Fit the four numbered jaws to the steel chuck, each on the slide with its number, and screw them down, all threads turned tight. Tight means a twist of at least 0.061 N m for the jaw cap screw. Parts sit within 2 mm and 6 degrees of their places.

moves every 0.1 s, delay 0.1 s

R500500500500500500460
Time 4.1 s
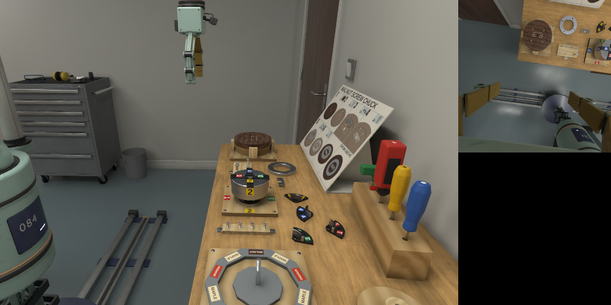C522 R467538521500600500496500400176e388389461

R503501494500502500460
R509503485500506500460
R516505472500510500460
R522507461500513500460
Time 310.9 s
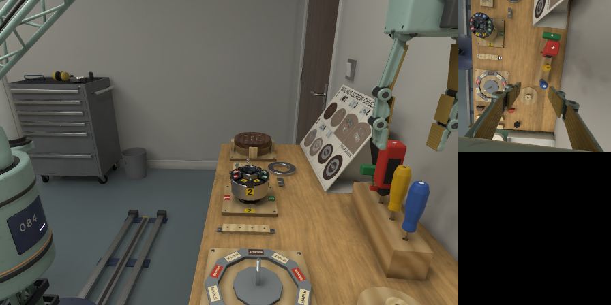C522 R578540367501600500599499490080e462442391

hold
hold
hold
hold
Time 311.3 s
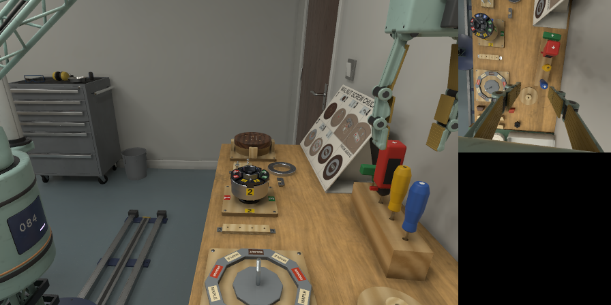C522 R577540367500600500600500490080e462443391

hold
hold
hold
hold
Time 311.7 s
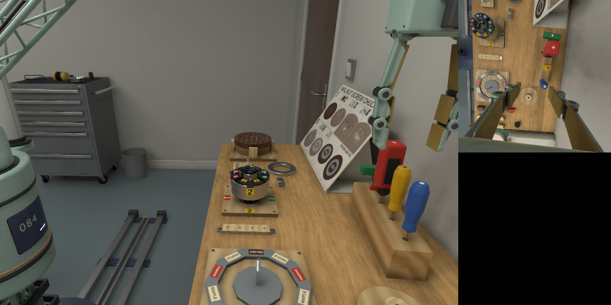C522 R577540367500600500600500490080e462443391

hold
hold
hold
hold
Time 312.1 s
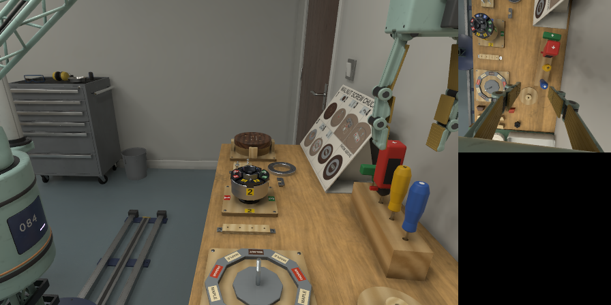C522 R577540367500600500600500490080e462443391

done
